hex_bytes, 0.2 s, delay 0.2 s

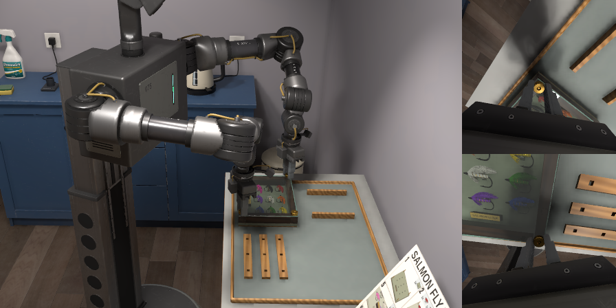R 50 965 1385, 0 100 0, 35 0 -94, 21. L 219 965 1612, 0 100 0, 45 0 -89, 21. Base. Camera 1850, 1 48 88, 100 -1 0

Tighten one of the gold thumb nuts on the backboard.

8008008008008007EDAD1800800800800800800AD4800800800
